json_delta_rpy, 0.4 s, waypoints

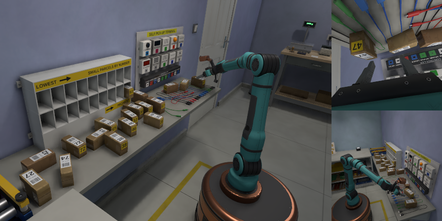R 445 -669 124, 71 -38 -59, 48 88 1, 69. Base. Camera 387 1201 728, 15 -88 -46, -97 -21 9

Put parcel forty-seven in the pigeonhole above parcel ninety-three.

{"arm": {"position": {"x": -35.7, "y": -74.5, "z": -16.2}, "rotation": {"roll": -0.1, "pitch": 0.6, "yaw": -0.3}}, "base": {"forward": -0.1, "left": -0.1, "turn_left": 0.0}}
